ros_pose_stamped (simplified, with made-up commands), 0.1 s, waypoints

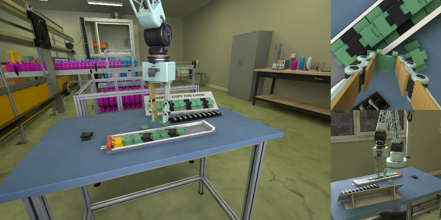R 493 -480 77, 1 2 -100, 71 70 2, 41. Camera -152 -304 324, 91 -29 -31, -31 -95 -3
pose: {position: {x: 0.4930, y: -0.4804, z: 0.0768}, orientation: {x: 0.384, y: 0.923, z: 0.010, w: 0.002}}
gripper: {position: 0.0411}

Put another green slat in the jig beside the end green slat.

pose: {position: {x: 0.4455, y: -0.5723, z: 0.0705}, orientation: {x: 0.645, y: 0.765, z: -0.001, w: 0.001}}
gripper: {position: 0.0303}
